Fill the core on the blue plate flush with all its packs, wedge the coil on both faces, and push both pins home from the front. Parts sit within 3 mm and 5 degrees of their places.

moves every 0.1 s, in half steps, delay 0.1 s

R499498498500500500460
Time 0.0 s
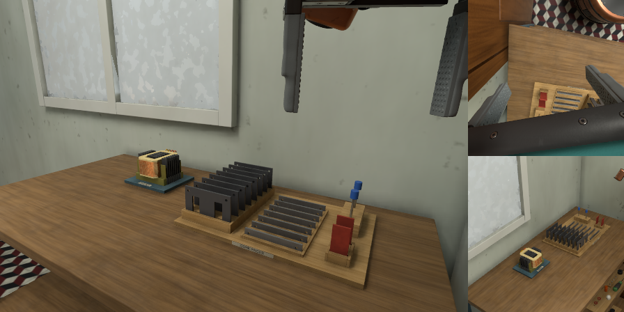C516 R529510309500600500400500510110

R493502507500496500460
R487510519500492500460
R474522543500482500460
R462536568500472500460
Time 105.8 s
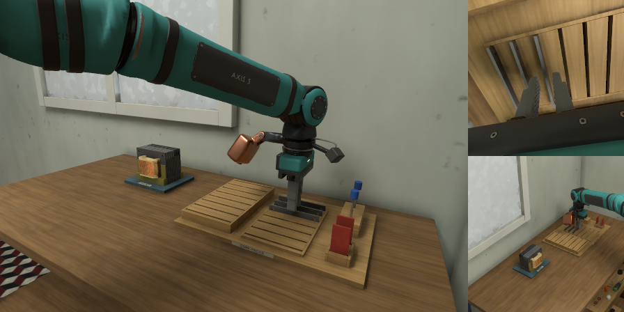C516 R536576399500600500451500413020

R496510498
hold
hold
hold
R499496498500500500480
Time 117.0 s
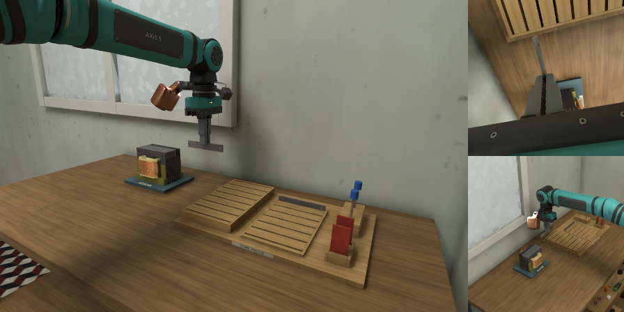C516 R477548444501600500451500413003

R389488564
R389494564
R392498562
R408508553
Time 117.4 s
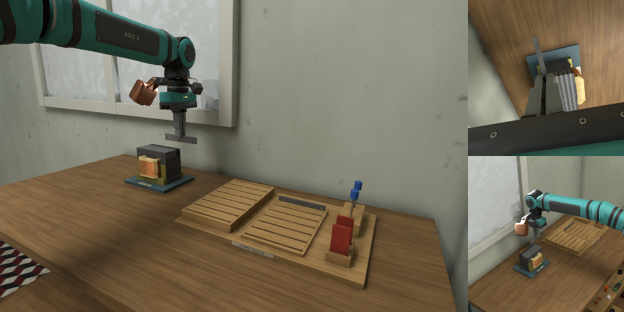C516 R458546456501600500451500413003

R428518541
R457522523
R480518509
R494508502
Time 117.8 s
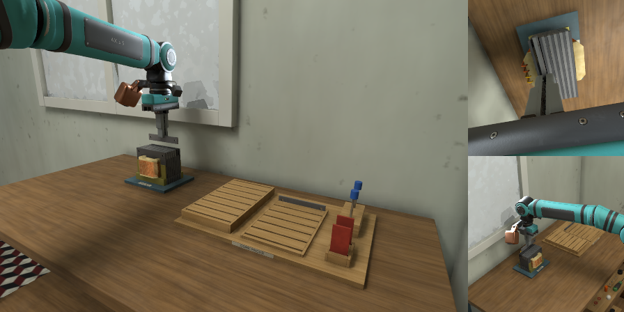C516 R444549464500600500451500413003

R499502498500500500500
hold
hold
hold
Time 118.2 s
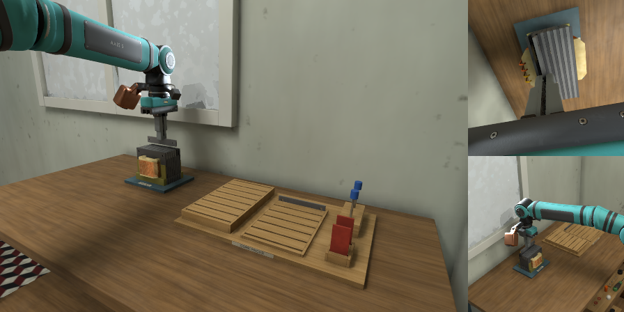C516 R443551464500600500451500413003

R499502498
R499510498
R499516498
R499518498
R499518498
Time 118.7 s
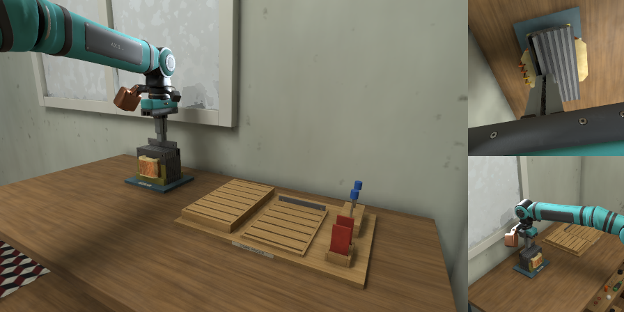C516 R443553464500600500451500413003

R499516498
hold
hold
hold
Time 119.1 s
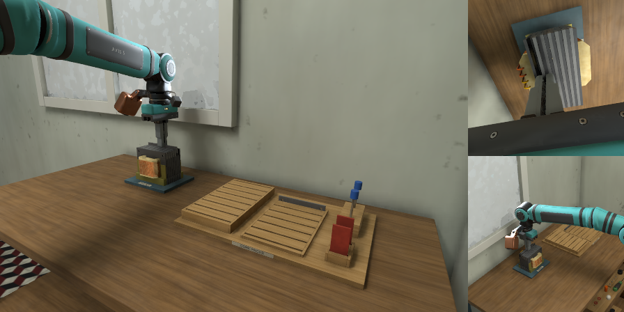C516 R443556464500600500451500413003

R498498497500500500517
hold
hold
hold
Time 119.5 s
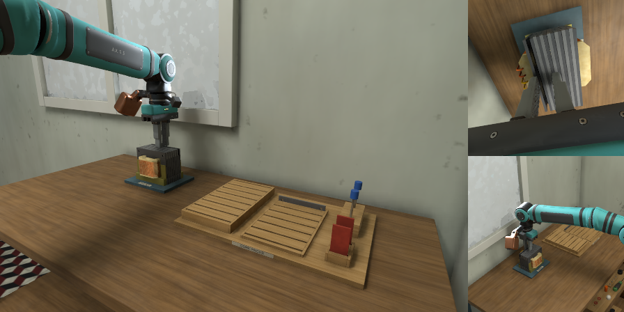C516 R443556464500600500451500413020

R499494498
R505482497
R516472488
R549472473
R581484455
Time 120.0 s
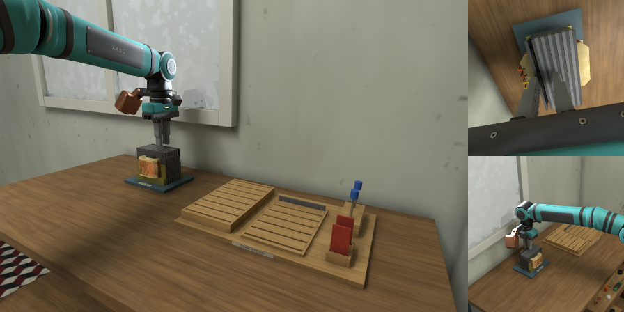C516 R445554464500600500451500413020

R606496445
R614506439
R615512438
R615516438
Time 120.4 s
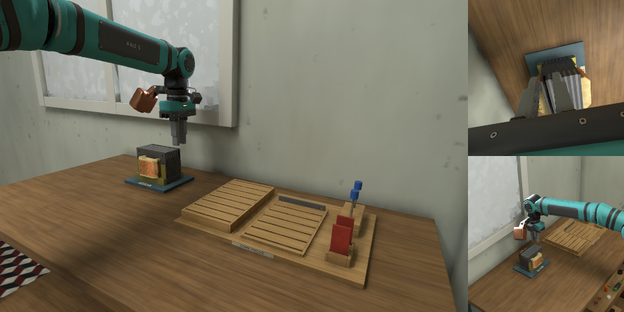C516 R461553455500600500451500413020

R614518439
R612520440
R611522439
R611522439
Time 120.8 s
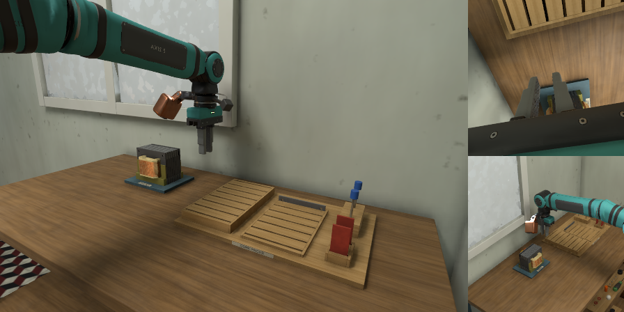C516 R482556445499600500451500413020

R613522438
R614522439
R614524439
R614522439
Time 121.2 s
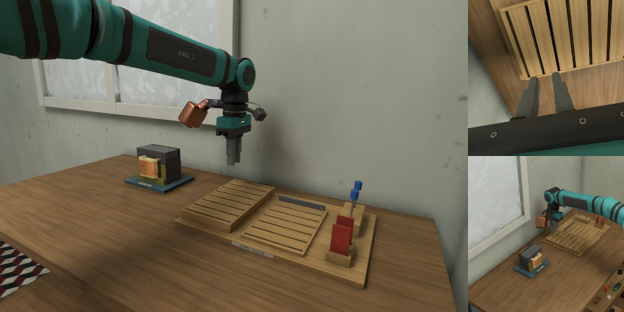C516 R503561434499600500451500413020

R614520439
R612522440
R612524440
R609524443
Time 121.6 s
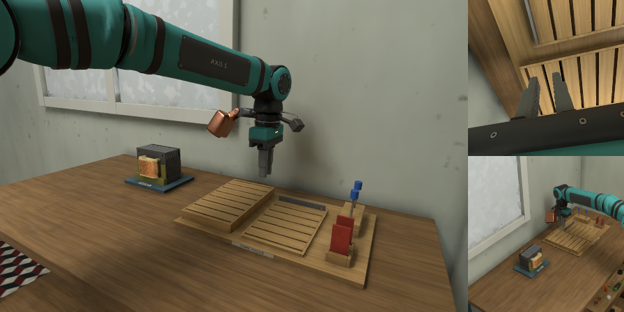C516 R524566423499600500451500413020

R593530449
R573532461
R540530477
R515520490
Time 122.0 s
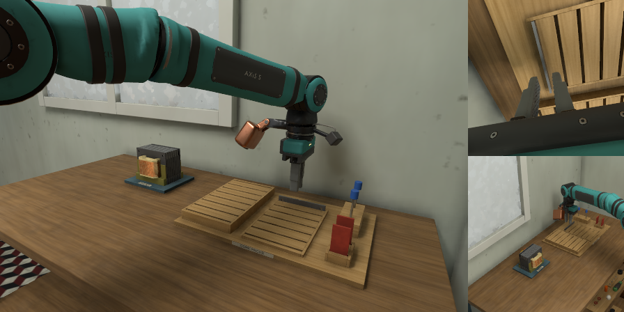C516 R542571415500600500451500413020

R500510497
hold
hold
hold
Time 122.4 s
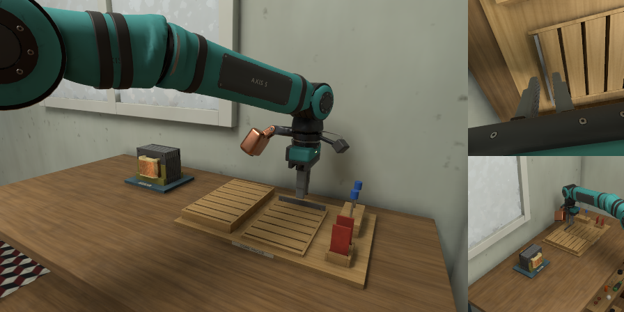C516 R544574413500600500451500413020

R499506498
R499514498
R499520498
R499518498
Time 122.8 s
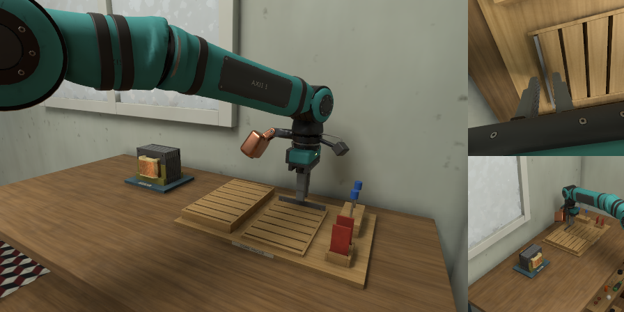C516 R544576413500600500451500413020

hold
hold
hold
R498498497500500500480
hold
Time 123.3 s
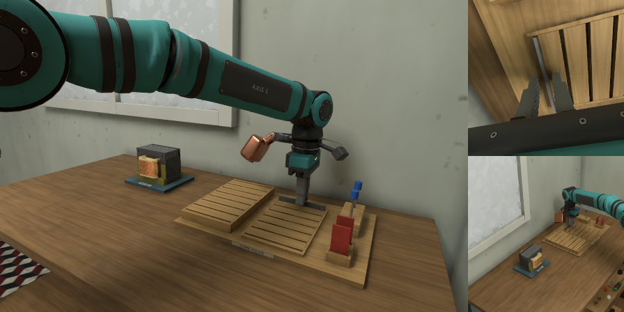C516 R544578413500600500451500413020

hold
R497496500
R497488500
R497472500
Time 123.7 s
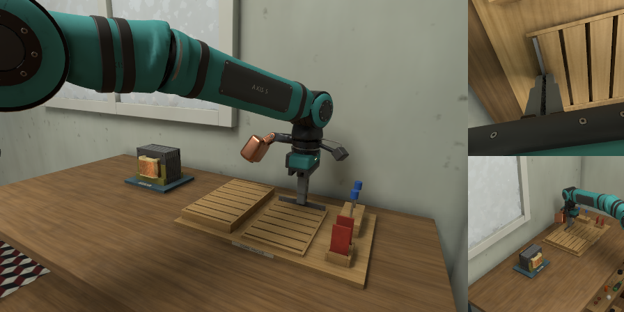C516 R544579413500600500451500413003

R490446503
R472420512
R447414525
R418428541
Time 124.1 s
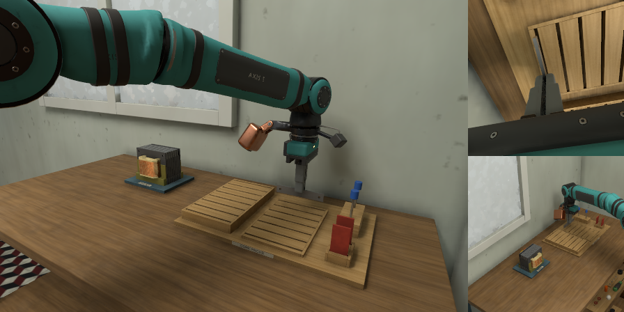C516 R541569415500600500451500413003

R399446552
R391460557
R390464559
R388466557
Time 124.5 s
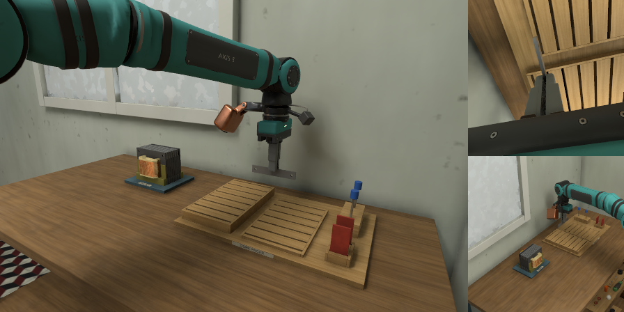C516 R524560424500600499451500413003

R388466557
R388464557
R388466557
R388466557
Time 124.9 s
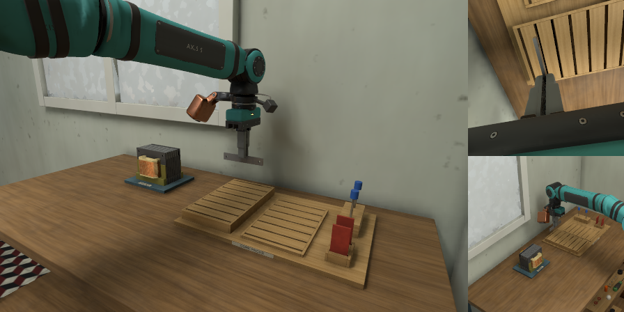C516 R504554434500600500451500413003

R388466557
R388468557
R388472557
R387474558
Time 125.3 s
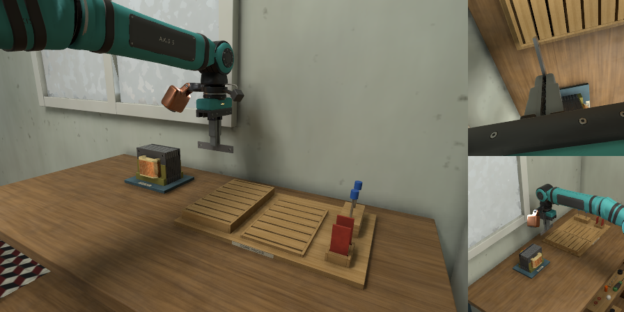C516 R484549445500600500451500413003

R387480558
R387484558
R387490558
R385494559
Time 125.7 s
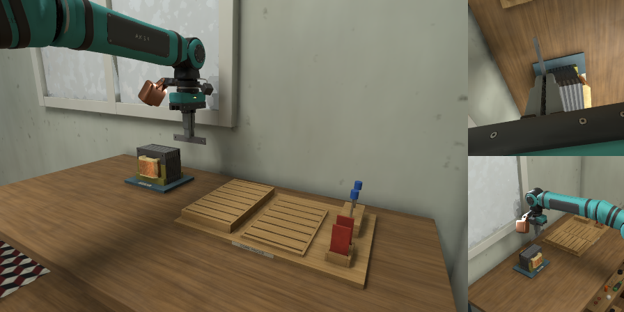C516 R464546455500600499451500413003

R394502555
R414512544
R442520529
R470520514
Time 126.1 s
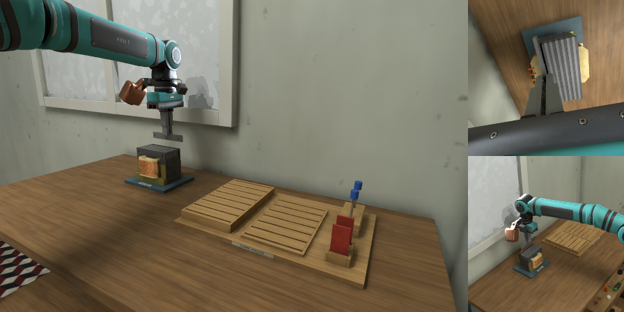C516 R447548465500600499451500413003

R488514504
hold
hold
R499498498
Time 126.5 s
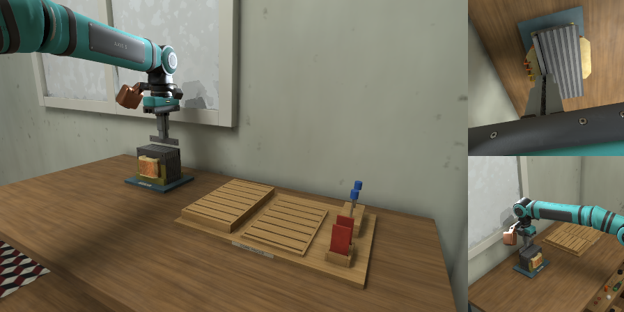C516 R444550466500600500451500413003

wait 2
R499504498
R500510497
R500516497
R499518498
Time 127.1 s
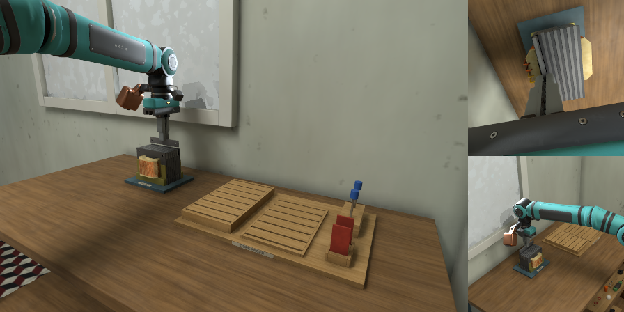C516 R445552466500600500451500413003

R496518498
R496516498
hold
R499502498
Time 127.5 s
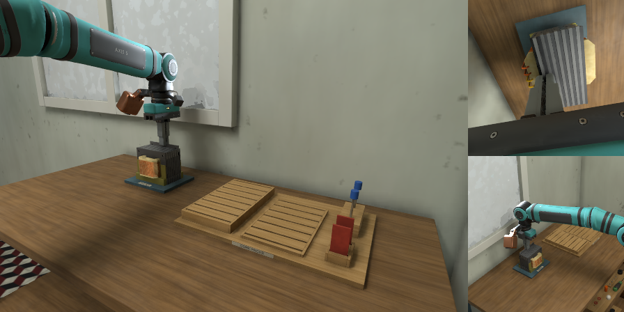C516 R444556466500600500451500413003

hold
hold
R499498498500500500517
hold
hold
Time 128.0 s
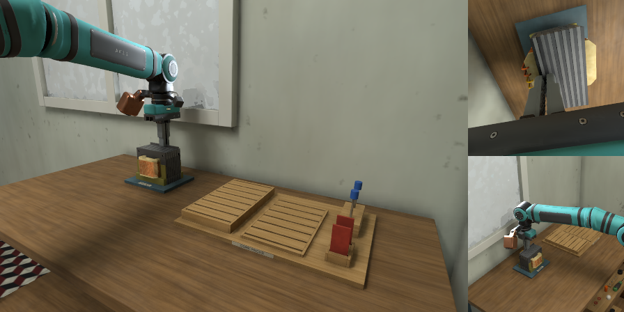C516 R445556466500600500451500413015

hold
R501490494
R506476491
R524470471502500499500
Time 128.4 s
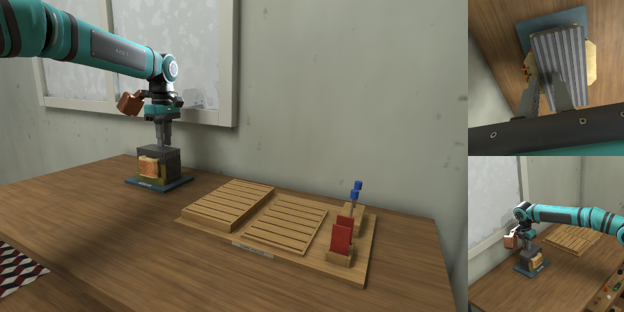C516 R445556466500600500451500413020

R548476444
R573486419
R586494407
R590498405
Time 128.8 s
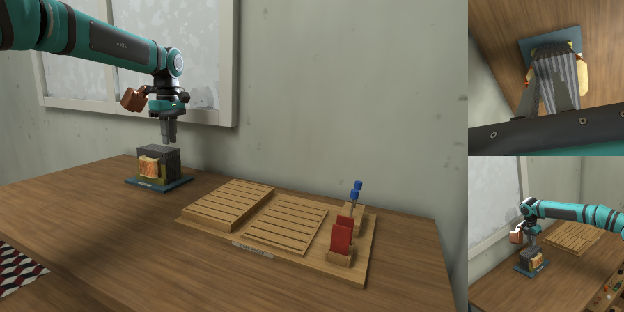C516 R452552458500600500451500413020

R588500403
R588500403
R587500404500500497500
R587502404
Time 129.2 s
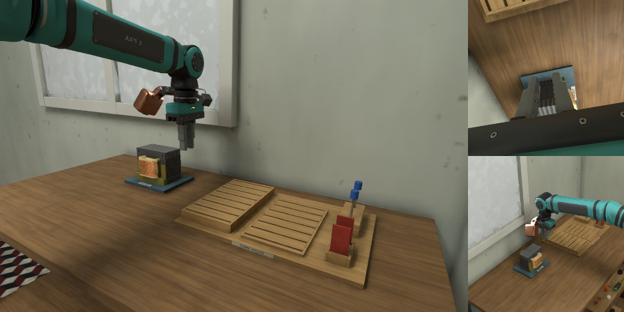C516 R469553441500600501451501413020

R587502404
R588502403
R588502403
R588502403502500499500
